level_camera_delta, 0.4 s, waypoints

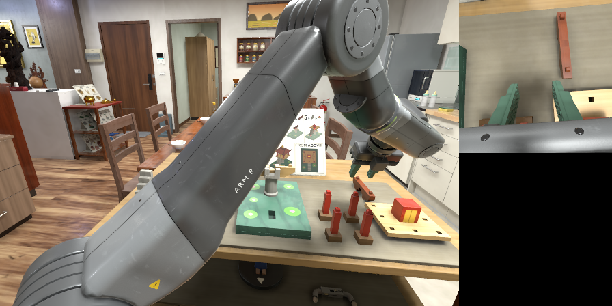R 400 302 646, 5 85 52, 99 1 -11, 42. Base. Camera 1299, 0 34 94, 100 0 0

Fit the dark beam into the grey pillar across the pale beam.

R562544510501501499500 B500500500
